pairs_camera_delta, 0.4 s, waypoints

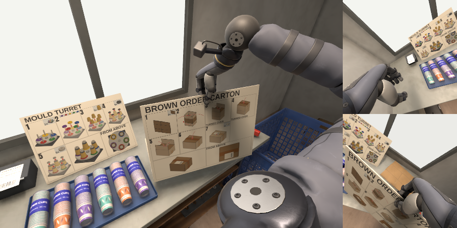R 112 -46 534, 6 89 45, -43 -38 82, 0, tips 16 39 124, 23 53 125, 5 51 124, -13 47 121, -27 53 109. L -418 128 191, 0 84 54, 69 39 -61, 30, tips 15 -24 125, 21 -70 125, 4 -70 125, -12 -70 122, -27 -72 109. Base. Head -51 33. Camera 1410, 0 -84 -54

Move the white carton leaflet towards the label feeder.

R: position x=-40 y=+6 z=-18 rotation rx=-0.5 ry=+3.5 rz=+2.6 grip=+1 thumb thumb_x=+1 thumb_y=+25 thumb_z=-11 index index_x=-3 index_y=-15 index_z=-7 middle middle_x=+0 middle_y=-3 middle_z=-1 ring ring_x=+1 ring_y=-3 ring_z=-2 little little_x=+0 little_y=+1 little_z=+0 | L: position x=+0 y=+0 z=+0 grip=-1 thumb thumb_x=+0 thumb_y=+0 thumb_z=+0 index index_x=+0 index_y=+0 index_z=+0 middle middle_x=+0 middle_y=+0 middle_z=+0 ring ring_x=+0 ring_y=+0 ring_z=+0 little little_x=+0 little_y=+0 little_z=+0 | base forward=+0 left=+0 turn_left=+0.0
